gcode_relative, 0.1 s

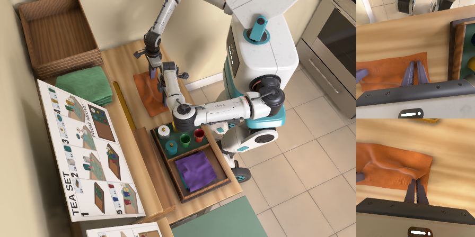R 482 -183 14, 7 2 -100, 33 -94 0, 6. L 417 -5 14, 6 2 -100, -33 94 0, 12. Base. Camera 437 776 1230, -6 -49 -87, -100 7 3

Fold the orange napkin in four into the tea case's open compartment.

T1 G91 G1 X0.5 Y-1.6 Z0.1 A0.0 B0.0 C0.0 S16.7
T2 G91 G1 X-0.7 Y1.1 Z0.0 A0.0 B0.0 C0.0 S16.7
